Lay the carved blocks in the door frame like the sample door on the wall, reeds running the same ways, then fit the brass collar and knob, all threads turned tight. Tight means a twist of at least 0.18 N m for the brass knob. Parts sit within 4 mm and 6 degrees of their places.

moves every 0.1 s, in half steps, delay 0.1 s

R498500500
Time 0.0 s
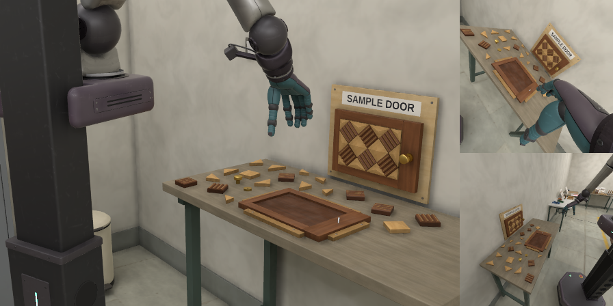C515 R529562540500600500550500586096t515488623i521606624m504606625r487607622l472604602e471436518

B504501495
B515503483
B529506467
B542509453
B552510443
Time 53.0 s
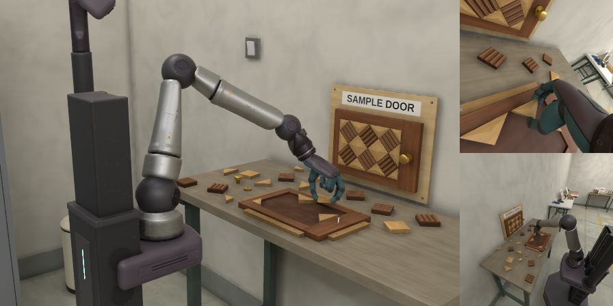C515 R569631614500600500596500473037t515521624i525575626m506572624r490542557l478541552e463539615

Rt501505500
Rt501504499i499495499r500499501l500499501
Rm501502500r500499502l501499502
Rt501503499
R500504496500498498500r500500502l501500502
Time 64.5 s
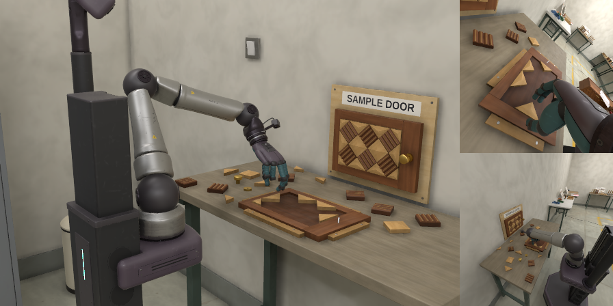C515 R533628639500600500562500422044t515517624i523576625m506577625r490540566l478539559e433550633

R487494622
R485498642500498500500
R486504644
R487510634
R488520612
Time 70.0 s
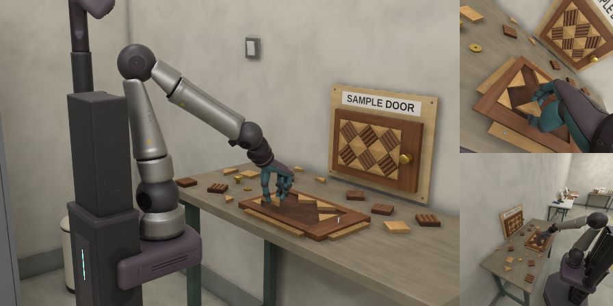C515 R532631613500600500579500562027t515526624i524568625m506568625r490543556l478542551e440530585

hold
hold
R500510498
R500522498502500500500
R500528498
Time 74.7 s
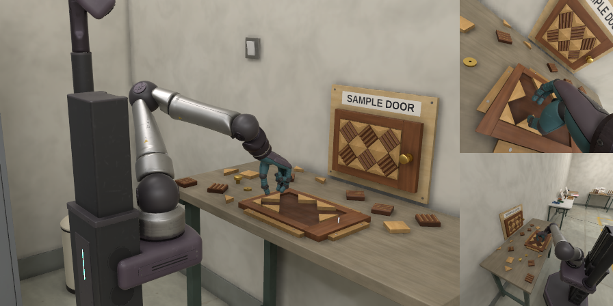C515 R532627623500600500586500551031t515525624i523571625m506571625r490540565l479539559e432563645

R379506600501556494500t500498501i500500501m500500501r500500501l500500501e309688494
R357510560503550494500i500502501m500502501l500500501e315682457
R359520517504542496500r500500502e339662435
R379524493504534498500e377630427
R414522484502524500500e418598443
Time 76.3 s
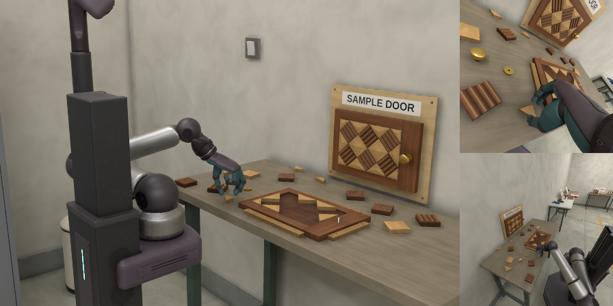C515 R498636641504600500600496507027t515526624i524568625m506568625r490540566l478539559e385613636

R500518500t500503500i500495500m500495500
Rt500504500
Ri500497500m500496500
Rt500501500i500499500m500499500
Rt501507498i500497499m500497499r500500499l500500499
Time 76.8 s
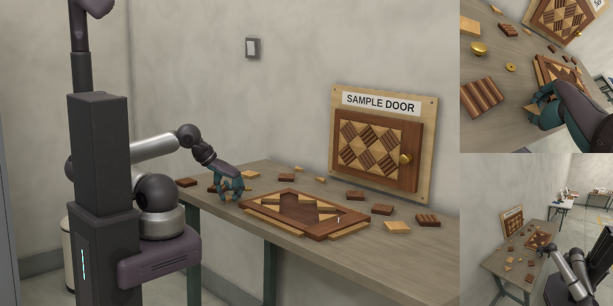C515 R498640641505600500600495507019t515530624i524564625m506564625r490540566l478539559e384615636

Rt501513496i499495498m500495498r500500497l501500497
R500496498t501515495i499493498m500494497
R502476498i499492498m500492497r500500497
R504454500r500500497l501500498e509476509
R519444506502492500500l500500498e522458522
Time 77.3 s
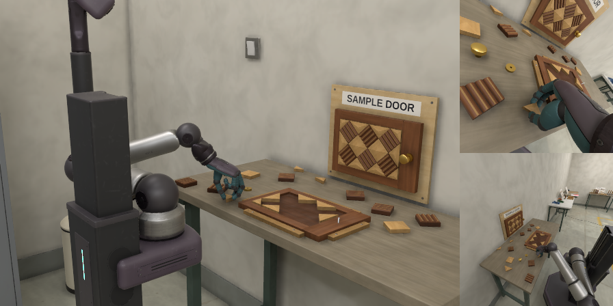C515 R498638641505600500600495507016t515532624i524563625m507563625r490540563l479539556e384615636

R536446517500482500500r500500497l500500498
R567452528500466500500t501514496r500500497l500500498
R592458537500448500500e591360548
R609472530500432502500r500501497l500501498e621328543
R612484515502420500500e645318528
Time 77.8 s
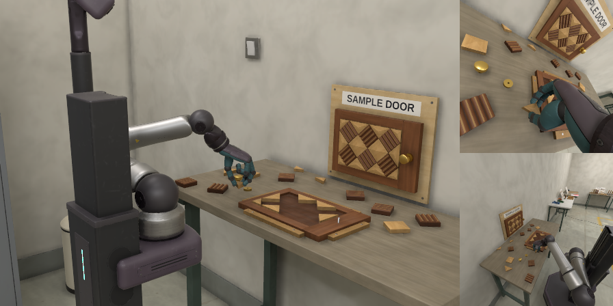C515 R509629646504600500596496527016t515532624i524562625m507563625r490540559l479540553e393599642

R598492493502412500500e659320505
R582496476504408498500r500501499l500501499e667332482
R584498480504406498500e684352470
R594498491504406498500e700382467
R599502501504412498500t502514496r499502499l500501499e698420471
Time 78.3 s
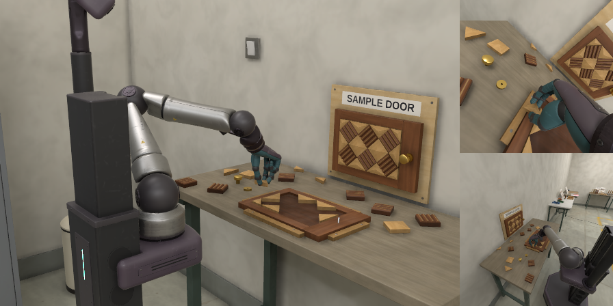C515 R527628645501600502563498577016t515532624i524562625m507563625r490541557l478541551e425564644

R593506505506422497500e681456479
R577512505504436498500
R561516504504448498500
R542514502502464500500
R528510499502476500500
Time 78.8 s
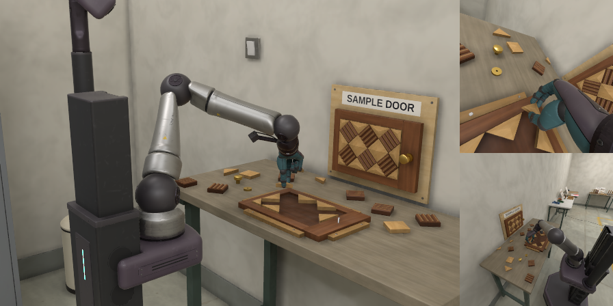C515 R544630646501600504520496598016t516532624i524562625m507563625r490543556l478542551e459555640

R516506498502486500500
hold
hold
hold
hold
hold
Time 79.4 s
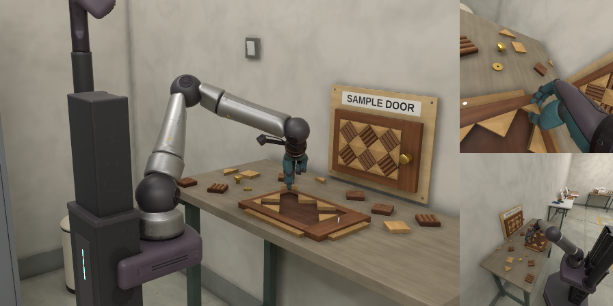C515 R547631646500600505511495599016t516532624i524562625m507563625r490543556l478542551e467556639

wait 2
R500510498
R502520496500498500500
R502526498
R502524498
R500516502
R500508504t501511497i499495498m500495498e503510508
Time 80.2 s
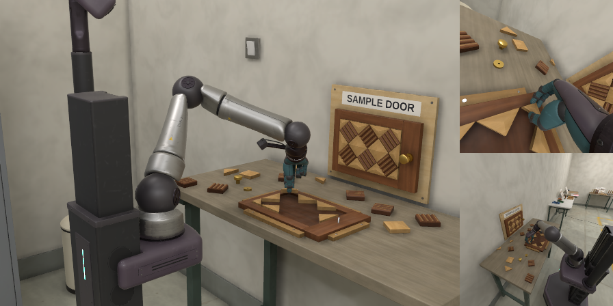C515 R547635646500600504511496599016t516532624i524562625m507563625r490543556l478542551e468557640

R499504506t500504499i500498499m500498499
Rt500499500i500501500m500501500
Rt500497500i500503500m500504500
Rt500497500i500505500m500505500
Ri500504500
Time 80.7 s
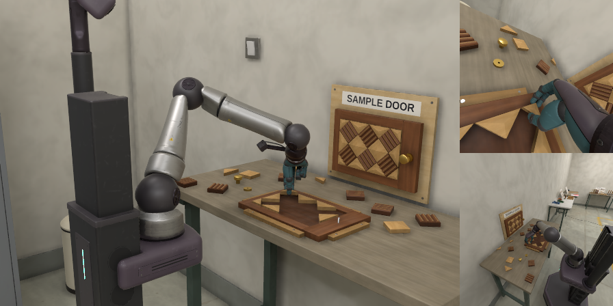C515 R547636647500600504511496599020t516529624i524564625m507564625r490543556l478542551e468558641

R500498498
hold
hold
Rt500499500r500499502l500499501
R500496498r500498506l501497503
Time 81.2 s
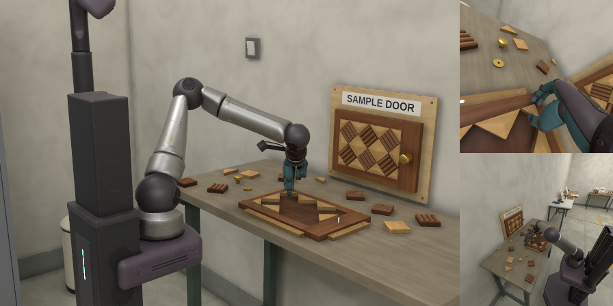C515 R547636647500600504511496599025t515527624i524567625m507568625r490543556l478542551e468558641

Rt500498500i499501500r500499505l500498504
R500496498r500499503l501498506
Rr500498504
Rl501500504
hold
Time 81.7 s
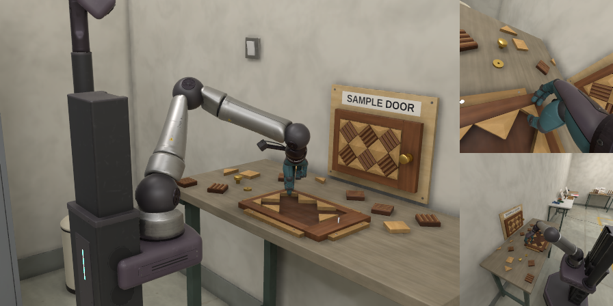C515 R547636647500600504511496599028t515526624i523568625m507568625r490540563l478539557e468558641

Rr500500502l500500502
R500494496
R500476496r500501501
R500454500500502500500t500493500i500507500m500507500r500501501
R501446514502508500500t500488500i500512500m500512500e475486492
R503450534502520500500e466494501
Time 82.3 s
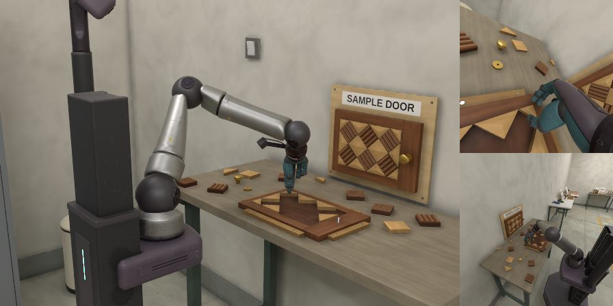C515 R547633647500600504511495599030t515524624i523570625m507569625r490540566l478539560e467556640

R508466566502536500500e450510519
R513482597502552500500e435526534
R516492629500568500500e420548550
R520498651502580498500e412570563
R522496667502588498500e412592571
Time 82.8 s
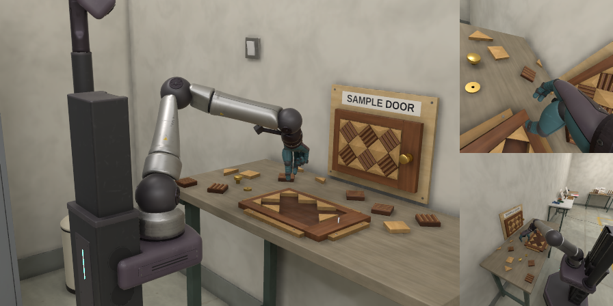C515 R549627661501600505536495593051t515514624i523580625m507580625r490540566l478539560e457559644

R520498673504592496500e425614573
R520498673504592496500e445630572
R520500669503588494500e476642569
R521510659503584494500e508642560
R518522647502576496500e541634548
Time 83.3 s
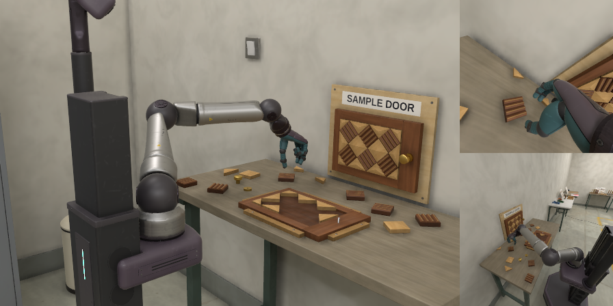C515 R554626694504600503583495555052t515514624i523580625m507580625r490540566l478539560e445580658

R516532623502566496500
R513536599502556496500
R509532569502542498500
R506524546502528498500
R504514526502516500500
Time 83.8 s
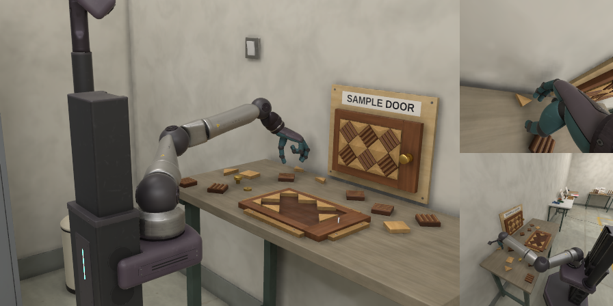C515 R558632719507600500599493515052t515514624i523580625m507580625r490540566l478539560e454601665

R501506512502508500500
hold
hold
hold
R500500498
hold
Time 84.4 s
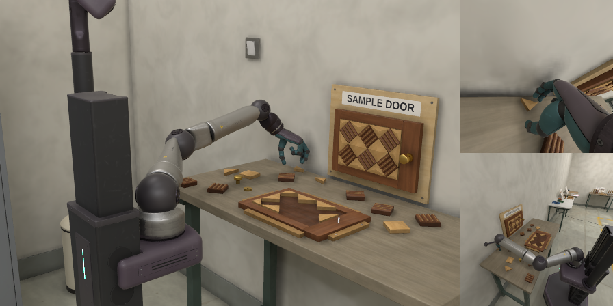C515 R558633722508600500599492507052t515514624i523580625m507580625r490540566l478539560e458603665

hold
R500510498
R500520496
R500526496
R500522496
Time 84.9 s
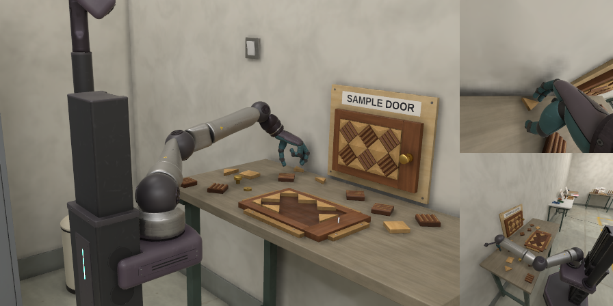C515 R559636722508600500599492507052t515514624i523580625m507580625r490540566l478539560e458604665

R500516496
R498508496
R491504493
R487504487
R480504482m499500501
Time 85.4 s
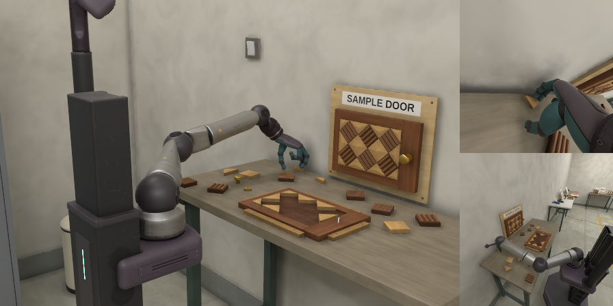C515 R558638722508600500599492507052t515514624i523580625m507581625r490540566l478539560e456606665

R476504478
R472504477m499498501e460508500
R471504475m499496500
R469504475
R471502475m500498500
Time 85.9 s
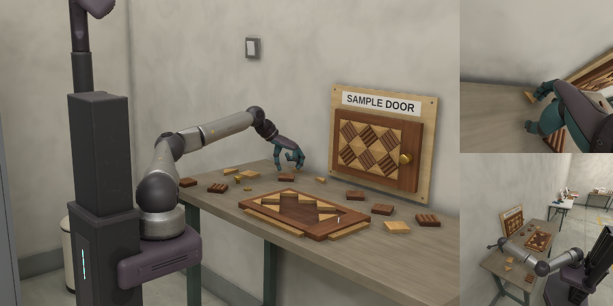C515 R553638718509600501599491507053t515513624i524583625m506580625r490540566l478539560e449606665

R471502475i500496500m501500500
R471502475m501501500
R469502473i499495501
R469502473i499494501
R476494478e474502496
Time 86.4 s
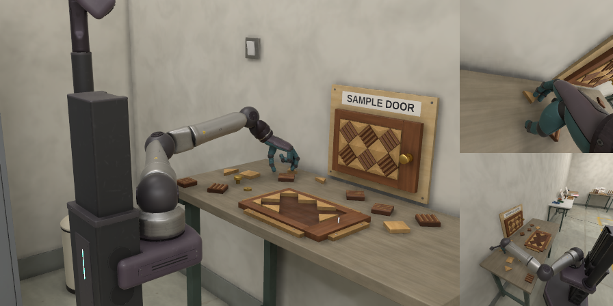C515 R548638714509600501599491507053t515513624i524583626m507580625r490540566l478539560e441606665

R487486485t500505500i499494500m500495500
R495472494500492502500i500495499
R502462498500480502500i500496499m500495500
R504466500500460502500i500497500m500499500
R506480499498442504500t500507499i500495500m500497499r500500498l501500498e507436487
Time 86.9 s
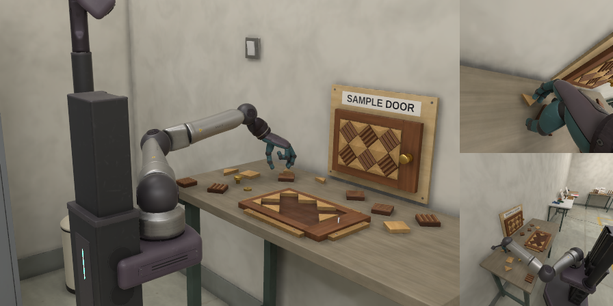C515 R546634712507600501599492514043t515518624i524576625m506575625r490540566l478539560e438603664

R508490501498424504500t500502500i500499500m500498500r501500500l501500500e521422484
R512496501498410504500t500507499i500497499m500496499r500500499l501500499e540412480
R512496503498402504500t500497501i500502500m500501501r500500501l500500501e562408476
R512496503498398504500e580416474
R510496503498404502500e588434478
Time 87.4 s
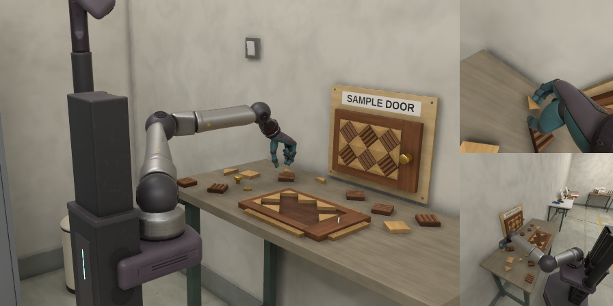C515 R547633713502600502577497564036t515522624i524573625m507573625r490540565l479539559e443588661

R510496503498412502500m500501500e590454479
R508496503498426502500e581474484
R506496501498442502500
R504496500500458500500
R502498498500472500500
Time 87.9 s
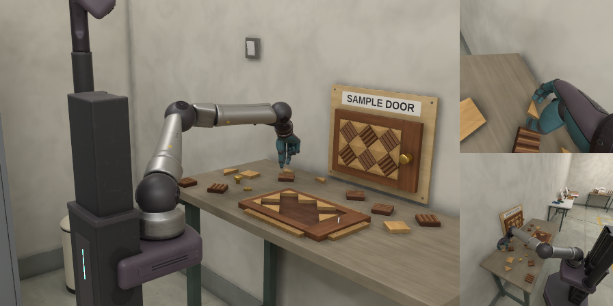C515 R549633714500600500533500594041t515519625i524574625m507575625r490540566l479539560e459579657

hold
hold
hold
hold
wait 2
R509504505500496500500
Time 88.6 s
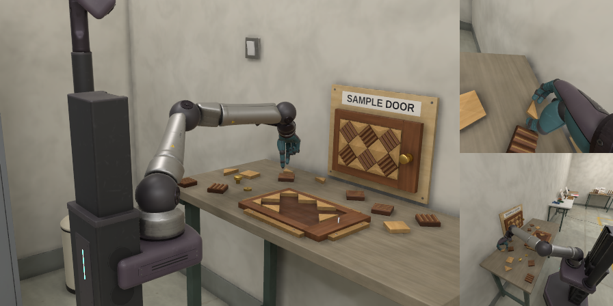C515 R549633714500600500524500597041t515519625i524574625m507575625r490540566l479539560e463578656

R515512511
R515520511500496500500
R509524505t500504500i500496500m500496500
R502528500t500506499i500498500m500497499
R500528498t500504500i500497500m500497500
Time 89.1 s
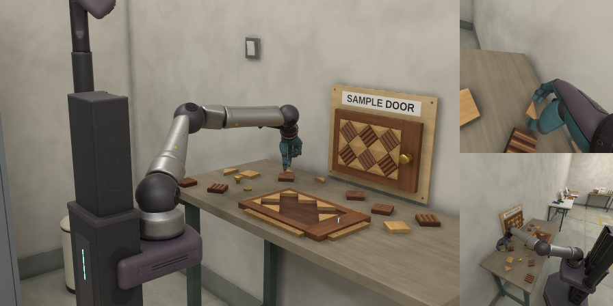C515 R551636716500600500522500598037t515521625i524573625m506573625r490540566l479539560e466580656

R500524498t500505499m500498499
R500516498t500503500i500496500m500496500
R500508498t500504500i500495500m500495500
hold
Rt499498500i500495500m500502500
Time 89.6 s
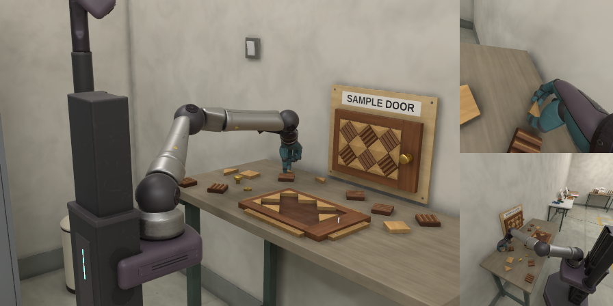C515 R551640716500600500522500598027t516526624i524568625m506568625r490540566l479539560e467581657

Rt500504499i500499499m500499499
Rt500510497i499498499m500496498r500500497l500500498
R500494498t501512498i499497499m500494499l501500497
R500474498t500507498m500496499r500500497e502500500
R499454494500498500500t500506499i499496499m500495499r500500497l501501497e504492496
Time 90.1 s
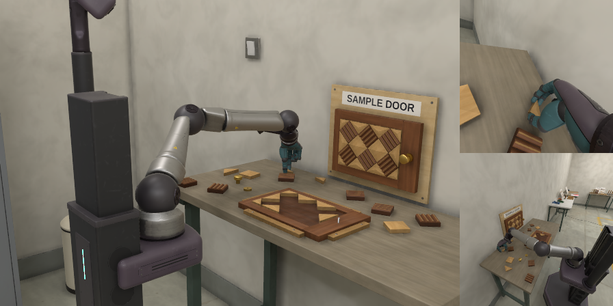C515 R551640716500600500522500598023t516529624i524566625m506568625r490540563l479539557e466581657

R500442480500496500500t500507498i499495499m500493498r500500497
R500442460500492500500l500500498
R501442430500484500500t500508498r500500497l500500498
R502446399500478502500t500509498l500500498e507450471
R503460367500470502500r500501497l500501498e511448467
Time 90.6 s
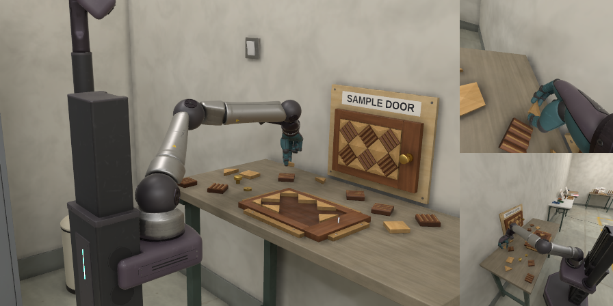C515 R551629709500600500517500599023t515528624i523565625m506567625r490540559l479540554e466576654

R503476343500464502500t500511497l500501498e519450464
R504490329500462500500t501512497i500495499m500494498e526452461
R503496323500460500500m500493498r499501499l500501499e534458461
R503498321500460500500i499495499l500501499e542464460
R503498319500458502500m500492497r500501499e551470461
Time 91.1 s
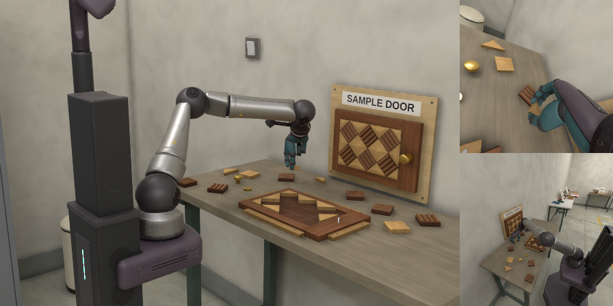C515 R552626678501600500492500600021t515529624i524563625m506567625r490541557l478541552e470566647

R503498319500458502500
R503498319498460502500e562460438
R503500319498460502500r499502499e564446416
R503498319498460502500e564438395
R503498319500458500500e563440385
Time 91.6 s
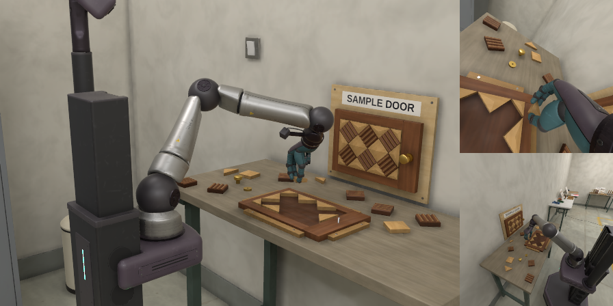C515 R552626642500600500465500594021t515529624i524563625m506567625r490543556l478542551e480558636

R503500321500458500500e561448382
R503506321500458500500e561456376
R503512323498460500500e556466374
R502516333498462500500e551476379
R504520349498466500500e544486391
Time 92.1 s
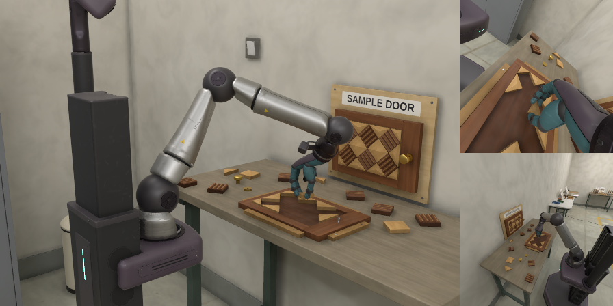C515 R552627607500600500441500581021t515529624i524563625m506567625r489543556l478542551e492548613

R502520375500472500500e538492410
R501516401500478500500e529498429
R499512430500484500500e519498450
R499508452498488500500e511500465
R499504472e506498475
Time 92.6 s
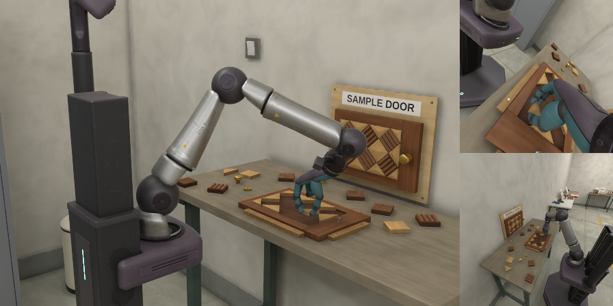C515 R553631585500600501428499569021t515529624i524563625m506567625r489543556l478542551e499546595

Re502498480
R499500494
hold
hold
hold
R498510500
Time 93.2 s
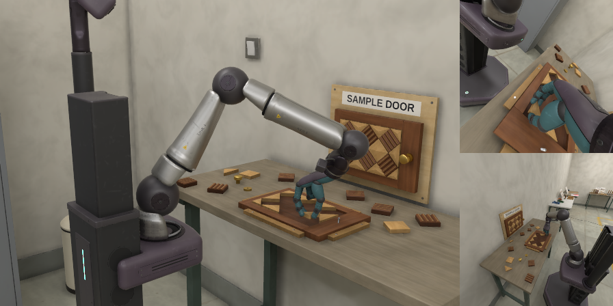C515 R553631583499600500426500568021t515529624i524563625m506567625r489543556l478542551e499545591

R498520500500498498500
R498526498
R498524498
R497518494
R497510494t500508498i499497499m500493498
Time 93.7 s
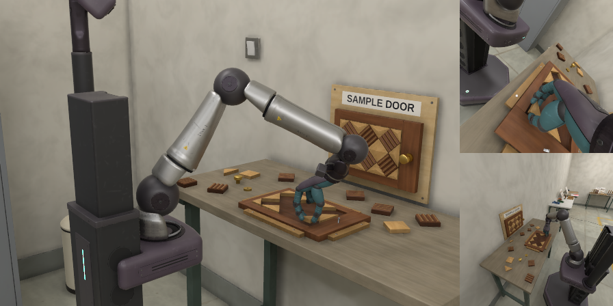C515 R553635583500600499426500567021t515529624i524563625m506567625r489543556l478542551e500546591

R497504494t500503500i500499500m500498500
Rt500499500i500501500m500501500
Rt500497500i500503500m500503500
Rt500495500i500505500m500505500
Rt500493500i500508500m501505500r500498504l500498504
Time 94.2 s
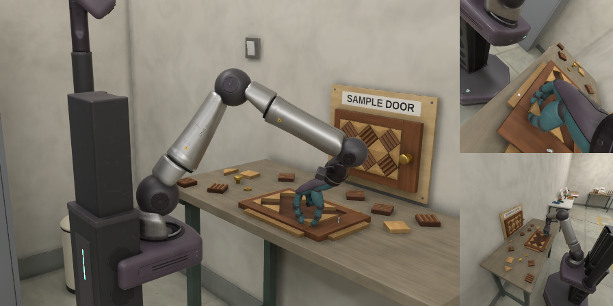C515 R553636582500600500426501567024t515528624i524565625m506569625r489543556l478542551e501546591

Rt500493500i499509500m501505499r500499503l500499503
Rt501493500i499508500m501502499r500498507l501498506
Rt500498501m500499500r500499504l501500503
R498496500i500503501l500500503
Rt500502501r500500502l500500502
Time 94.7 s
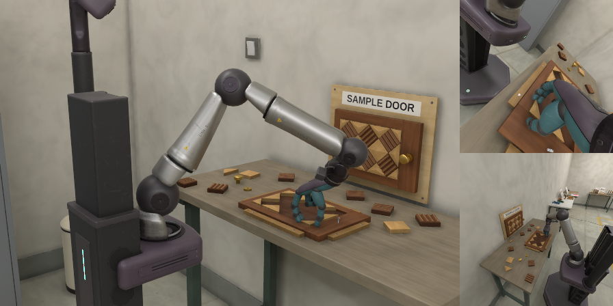C515 R553636582500600500426500567041t515519624i523575625m507574625r490541562l478540556e501546591

R498496500t500505499i500499500r500499503l501499503
Rt501510498i500494499m500496499r500500501l501500500
Rt500500499i500496500m500499500r500500502l501500501
Rt500497500m500501500
hold
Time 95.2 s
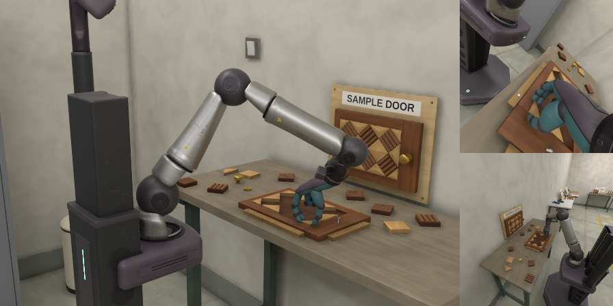C515 R553636582500600499426501567030t516526623i523572625m506571625r490541564l479540558e501546591

Rm500501500
R498494498
R498476498
R498454502t500496501i500504500m500504501
R493444515m500504501
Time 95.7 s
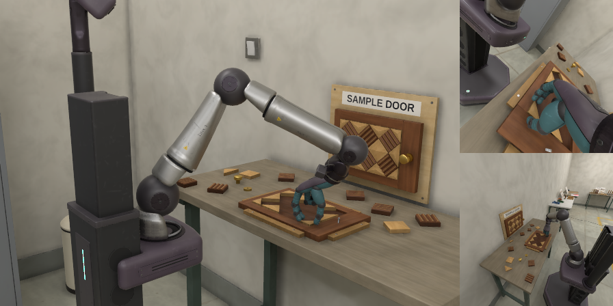C515 R553634582500600500426500567036t515521624i523572626m506573625r490541566l479539559e500546591

R485446532t500496500m500503500
R472462561
R460478588500502500500
R447490620
R437496641
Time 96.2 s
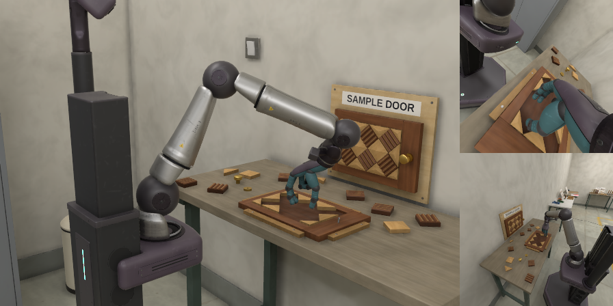C515 R549626592500600499426501567044t515517624i523576626m506576625r490541566l479539559e493542592

R432498653502502500500
R431498657
R429498657502504502500
R429498657
R429498659
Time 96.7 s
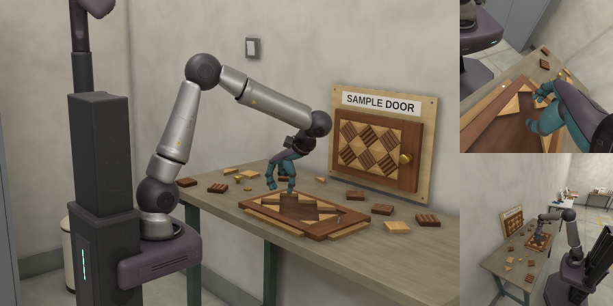C515 R536626623500600500427500568044t515517624i523576626m506576625r490541566l479539559e481537596

R429498659500502500500e467496531
R429498659
R429500659502502500500
R429500659502502500500
R431500659502504500500
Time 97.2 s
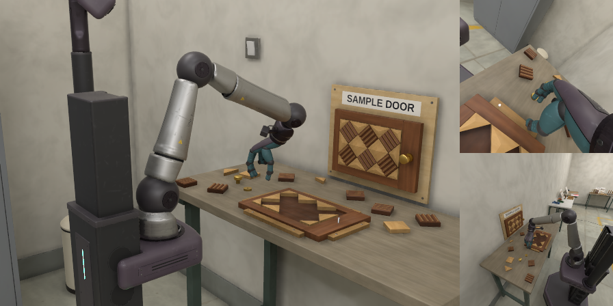C515 R523626656500600499428501569044t515517624i523576626m506576625r490541566l479539559e475536602

R431500659
R431502657e494524561
R431510657502502500500e495530571
R431516657502502500500
R436522647
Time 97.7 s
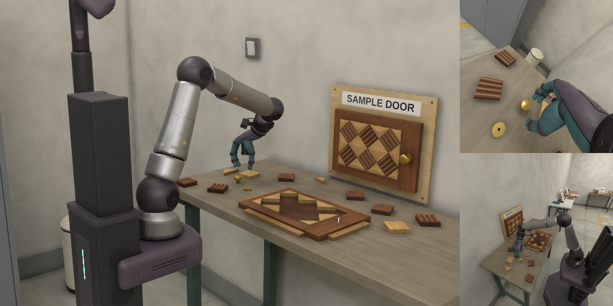C515 R509627688500600499429501571044t515517624i523576626m506576625r490541566l479539559e474540613

R442524632502502500500
R452524607
R462520584502502500500
R475514559
R483510538
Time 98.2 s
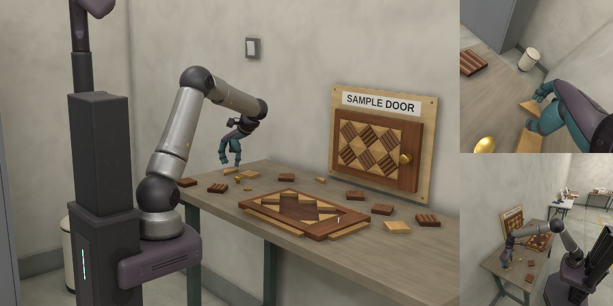C515 R499632712500600499430501571044t515517624i523576626m506576625r490541566l479539559e475548627

R490506521
R495502511
hold
hold
R500498498
hold
